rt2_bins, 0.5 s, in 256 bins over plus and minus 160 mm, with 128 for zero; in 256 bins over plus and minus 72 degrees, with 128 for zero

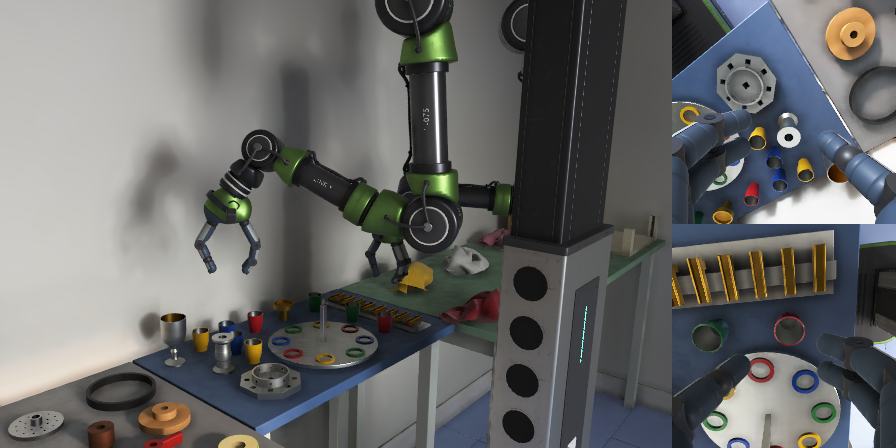R 357 -102 953, 0 -1 -100, -100 1 0, 49, tips 0 -34 146, 12 32 147, -12 32 147. L 381 391 1076, 0 0 -100, 64 77 0, 49, tips 0 34 145, 12 -32 147, -12 -32 147. Base. Camera -530 1118 1410, 64 -74 -21, -75 -66 1

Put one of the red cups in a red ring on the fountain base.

0 126 132 83 128 128 132 156 128 128 128 128 128 128 128 128 128 128 128 128 128 128 128 156 128 128 128 128 128 128 128 128 128 128 128 128
